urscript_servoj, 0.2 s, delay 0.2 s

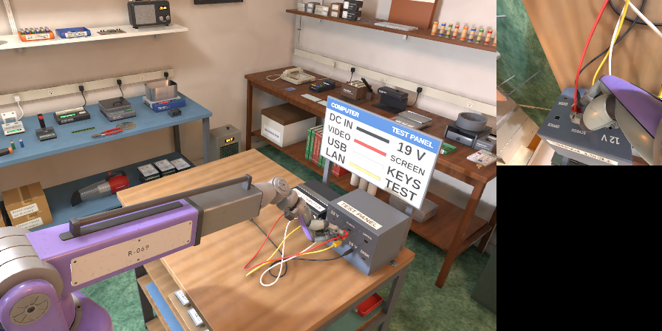R joints 15 79 184 -52 -56 -102, 732 -363 115, 32 -95 -1, 1 2 -100, 0, tips 16 40 123, 16 61 122, 7 33 70, -8 28 64, -17 31 56. Torso joints 702. Base. Camera -114 -554 825, 74 45 -50, 53 -85 2
servoj([0.2644, 1.3860, 0.184, -0.8989, -0.9844, -1.7860])
rq_move(255)
set_thumb([0.016, 0.040, 0.123])
set_index([0.016, 0.061, 0.122])
set_middle([0.007, 0.033, 0.070])
set_ring([-0.008, 0.028, 0.064])
set_little([-0.017, 0.031, 0.056])
set_torso([0.702])
set_base([0.000, 0.000, 0.0000])

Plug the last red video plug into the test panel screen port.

servoj([0.2637, 1.3976, 0.188, -0.8641, -1.0194, -1.9224])
set_thumb([0.017, 0.054, 0.117])
set_index([0.017, 0.050, 0.119])
set_middle([0.007, 0.032, 0.070])
set_ring([-0.008, 0.029, 0.063])
set_little([-0.017, 0.031, 0.057])
set_base([0.000, 0.000, -0.0002])
